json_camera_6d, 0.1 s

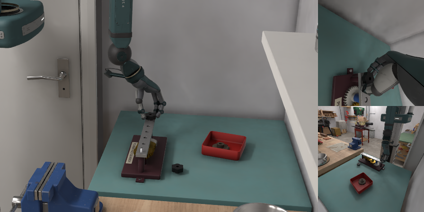R -30 28 1752, 7 99 10, 78 -12 62, 35, tips 15 21 124, 21 72 125, 4 71 125. Camera 775, 3 -93 -37
{"arm": {"position": [-0.030, 0.028, 1.752], "rotation": [-0.625, -0.034, 0.780, 0.778, -0.115, 0.618], "gripper": 0.035, "thumb": [0.015, 0.021, 0.124], "index": [0.021, 0.072, 0.125], "middle": [0.004, 0.071, 0.125]}}

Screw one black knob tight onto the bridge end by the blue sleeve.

{"arm": {"position": [-0.030, 0.028, 1.752], "rotation": [-0.625, -0.035, 0.780, 0.778, -0.116, 0.618], "gripper": 0.031, "thumb": [0.015, 0.023, 0.124], "index": [0.021, 0.072, 0.125], "middle": [0.004, 0.068, 0.125]}}
